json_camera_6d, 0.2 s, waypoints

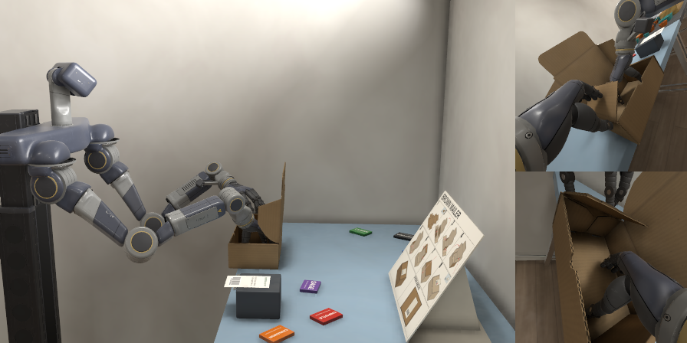R -5 271 1813, 3 98 20, 70 -16 70, 95, tips 15 -9 124, 20 98 125, 3 104 124, -13 99 121, -28 100 105. L -38 156 1939, 33 92 -20, -55 36 75, 61, tips 16 -18 128, 20 -93 128, 4 -95 126, -12 -101 121, -28 -101 104. Base. Camera 1486, -1 -98 -20
{"right": {"position": [-0.005, 0.271, 1.813], "rotation": [-0.714, -0.121, 0.690, 0.700, -0.161, 0.696], "gripper": 0.095, "thumb": [0.015, -0.009, 0.124], "index": [0.020, 0.098, 0.125], "middle": [0.003, 0.104, 0.124], "ring": [-0.013, 0.099, 0.121], "little": [-0.028, 0.100, 0.105]}, "left": {"position": [-0.038, 0.156, 1.939], "rotation": [-0.768, 0.139, -0.626, -0.548, 0.365, 0.753], "gripper": 0.061, "thumb": [0.016, -0.018, 0.128], "index": [0.020, -0.093, 0.128], "middle": [0.004, -0.095, 0.126], "ring": [-0.012, -0.101, 0.121], "little": [-0.028, -0.101, 0.104]}, "base": [0.000, 0.000, 0.000]}

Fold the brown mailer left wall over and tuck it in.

{"right": {"position": [-0.009, 0.296, 1.815], "rotation": [-0.717, -0.132, 0.684, 0.697, -0.140, 0.704], "gripper": 0.079, "thumb": [0.015, -0.001, 0.126], "index": [0.021, 0.097, 0.126], "middle": [0.004, 0.101, 0.126], "ring": [-0.012, 0.100, 0.121], "little": [-0.028, 0.100, 0.105]}, "left": {"position": [-0.033, 0.160, 1.938], "rotation": [-0.784, 0.140, -0.605, -0.526, 0.367, 0.767], "gripper": 0.084, "thumb": [0.015, 0.001, 0.126], "index": [0.021, -0.099, 0.127], "middle": [0.004, -0.097, 0.126], "ring": [-0.013, -0.098, 0.121], "little": [-0.028, -0.098, 0.105]}, "base": [0.000, 0.000, 0.000]}
